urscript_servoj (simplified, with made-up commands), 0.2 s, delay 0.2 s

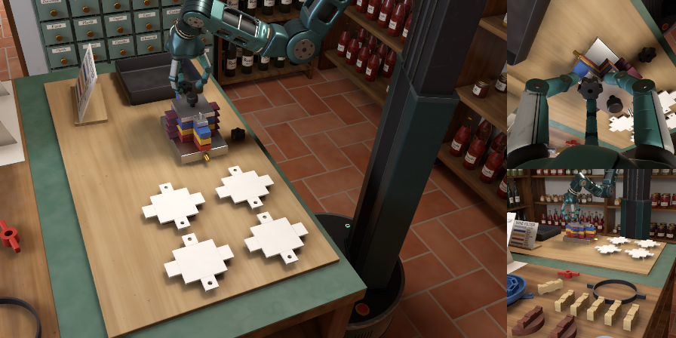R joints -11 21 96 -36 -96 -125, 517 20 154, 0 0 -100, -57 82 0, 47, tips 0 -31 153, 27 16 152, -28 16 152. Torso joints 811. Base. Camera 363 1169 856, -3 -76 -65, -100 -1 6
servoj([-0.1918, 0.3634, 1.6745, -0.6299, -1.6821, -2.1797])
rq_move(174)
set_thumb([0.000, -0.031, 0.153])
set_index([0.027, 0.016, 0.152])
set_middle([-0.028, 0.016, 0.152])
set_torso([0.811])
set_base([0.000, 0.000, 0.0000])

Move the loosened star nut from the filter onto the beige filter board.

servoj([-0.2031, 0.3774, 1.6546, -0.6342, -1.6837, -2.1684])
rq_move(176)
set_thumb([0.000, -0.031, 0.152])
set_index([0.027, 0.015, 0.152])
set_middle([-0.027, 0.015, 0.152])
set_base([0.000, 0.000, 0.0001])
